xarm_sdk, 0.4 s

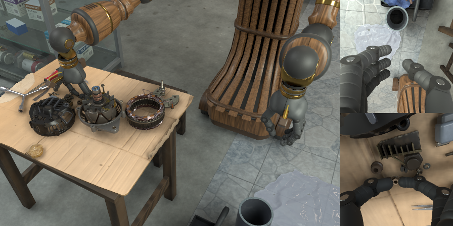R 647 -432 502, -5 -2 -100, -12 -99 2, 7, tips 0 -14 128, 23 97 134, 0 10 130, -23 95 135. L 579 237 577, 0 0 -100, 0 -100 0, 18, tips 0 19 145, 23 -17 146, 0 -17 146, -23 -17 146. Camera 1271 288 1242, -64 -37 -68, -48 88 -2
right.set_servo_cartesian([646.9, -431.7, 502.0, 178.7, 2.8, -6.7])
right.set_gripper_position(46)
right.move_thumb(0.0, -14.1, 128.4)
right.move_index(23.0, 96.8, 134.0)
right.move_middle(0.0, 10.5, 130.0)
right.move_ring(-23.0, 95.4, 135.4)
left.set_servo_cartesian([579.2, 236.9, 577.3, -180.0, 0.0, 0.0])
left.set_gripper_position(120)
left.move_thumb(0.0, 19.0, 145.4)
left.move_index(23.0, -16.5, 146.5)
left.move_middle(0.0, -16.5, 146.5)
left.move_ring(-23.0, -16.5, 146.5)

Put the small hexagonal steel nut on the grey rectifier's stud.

right.set_servo_cartesian([646.9, -431.6, 517.6, 179.0, 2.9, -6.7])
right.set_gripper_position(0)
right.move_thumb(0.0, -11.6, 127.5)
right.move_index(23.0, 87.4, 140.6)
right.move_middle(0.0, 5.4, 128.2)
right.move_ring(-23.0, 91.7, 138.3)
left.set_servo_cartesian([579.3, 236.8, 577.2, -180.0, 0.0, 0.0])
left.set_gripper_position(122)
left.move_thumb(0.0, 19.6, 145.4)
left.move_index(23.0, -16.8, 146.5)
left.move_middle(0.0, -16.8, 146.5)
left.move_ring(-23.0, -16.8, 146.5)
